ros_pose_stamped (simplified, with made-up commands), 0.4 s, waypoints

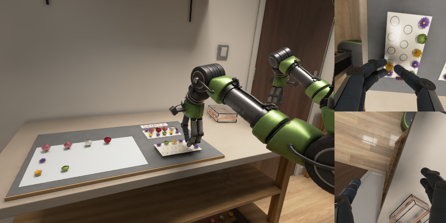R 559 -247 124, -1 0 -100, -42 91 0, 123, tips 0 -71 145, 12 70 146, -12 70 146. L 412 305 57, -1 0 -100, 100 5 -1, 13, tips 0 16 146, 12 -16 147, -12 -12 146. Base. Camera -140 607 337, 90 -35 -28, -35 -94 4
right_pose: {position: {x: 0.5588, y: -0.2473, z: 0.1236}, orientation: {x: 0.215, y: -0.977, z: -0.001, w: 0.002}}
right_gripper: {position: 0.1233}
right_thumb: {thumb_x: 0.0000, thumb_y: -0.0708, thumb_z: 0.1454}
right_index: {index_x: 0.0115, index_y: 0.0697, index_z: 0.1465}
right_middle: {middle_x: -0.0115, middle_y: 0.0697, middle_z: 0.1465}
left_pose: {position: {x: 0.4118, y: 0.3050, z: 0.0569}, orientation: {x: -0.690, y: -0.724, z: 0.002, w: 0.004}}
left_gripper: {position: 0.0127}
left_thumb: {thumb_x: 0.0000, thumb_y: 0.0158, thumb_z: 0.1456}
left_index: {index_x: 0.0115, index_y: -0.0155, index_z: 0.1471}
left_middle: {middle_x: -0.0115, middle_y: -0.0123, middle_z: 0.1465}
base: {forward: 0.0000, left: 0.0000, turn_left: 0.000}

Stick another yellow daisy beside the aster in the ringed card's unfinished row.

right_gripper: {position: 0.1242}
right_thumb: {thumb_x: 0.0000, thumb_y: -0.0710, thumb_z: 0.1453}
right_index: {index_x: 0.0115, index_y: 0.0704, index_z: 0.1467}
right_middle: {middle_x: -0.0115, middle_y: 0.0704, middle_z: 0.1467}
left_pose: {position: {x: 0.4110, y: 0.3042, z: 0.0404}, orientation: {x: -0.690, y: -0.724, z: 0.001, w: -0.002}}
left_gripper: {position: 0.0000}
left_thumb: {thumb_x: 0.0000, thumb_y: 0.0126, thumb_z: 0.1449}
left_index: {index_x: 0.0115, index_y: -0.0123, index_z: 0.1462}
left_middle: {middle_x: -0.0115, middle_y: -0.0108, middle_z: 0.1459}
